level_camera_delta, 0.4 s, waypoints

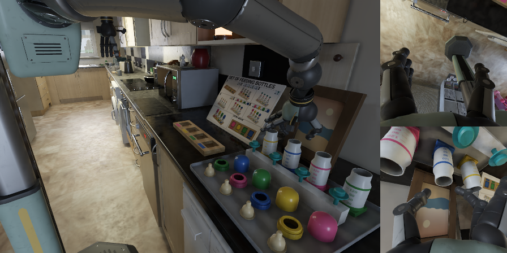R 353 266 605, 29 87 40, -81 0 58, 49, tips 0 -35 145, 23 103 129, 0 31 147, -23 103 129. L -409 32 1101, 0 100 1, 63 1 -77, 126, tips 0 76 145, 23 -74 147, 0 -74 147, -23 -74 147. Base. Camera 1331, 0 37 93, 100 0 0

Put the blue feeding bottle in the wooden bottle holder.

R499504500498498501503t500500500i500500500m500503500r500500500 L499500500 B500500500
